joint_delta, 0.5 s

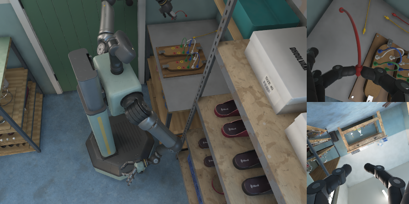R joints 37 29 -136 69 -70 41 -126, -78 -310 414, -99 9 -7, -11 -95 30, 22, tips 0 -21 145, 23 103 129, 0 19 147, -23 103 129. L joints 144 62 -118 97 -76 17 -133, 599 379 985, 51 -15 -85, 11 -97 24, 6, tips 0 14 129, 23 -77 145, 0 -10 132, -23 -77 145. Torso joints 482. Base. Camera -166 -825 2089, 26 47 -84, 91 -42 4

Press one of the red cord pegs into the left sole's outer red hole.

R499500501499499499499500t500500500i500500500m500500500r500500500 L489527520533538475575494t500488492i500500501m500521485r500500500 T499
